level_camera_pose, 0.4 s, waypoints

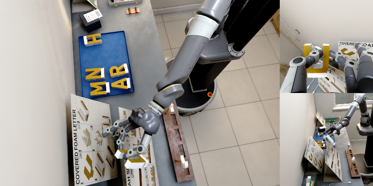R -53 717 46, -59 26 -76, -63 44 64, 14, tips 0 -21 175, 30 95 176, 0 17 178, -30 95 176. Base. Camera 1125, 0 94 35, 100 0 0
R487679261441526424437544564014t500500500i500500500m500500500r500500500 B500500500

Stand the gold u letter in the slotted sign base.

R521677246430511430442548566001t500505498i500500499m500492497
